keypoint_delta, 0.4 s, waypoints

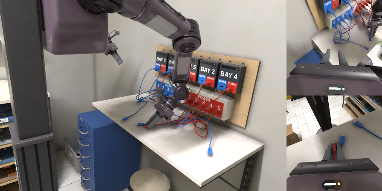R 50 437 889, -66 73 -18, -27 -1 96, 18. L -129 214 1266, 61 79 -9, -14 0 -99, 26. Base. Camera 453, 2 31 95, 100 -5 0

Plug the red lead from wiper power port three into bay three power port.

R497498499496500517506501483 L500500500 B500500500
